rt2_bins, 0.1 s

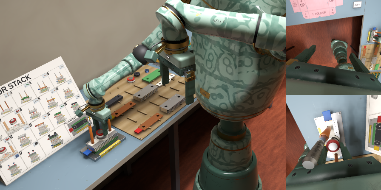R 499 -259 79, 0 0 -100, 35 -94 0, 40. L 427 254 527, 0 0 -100, 0 -100 0, 110. Base. Camera 880 987 1068, -36 -76 -54, -88 47 -8

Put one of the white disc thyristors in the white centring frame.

0 128 127 124 128 128 128 184 128 128 128 128 128 128 0 128 128 128
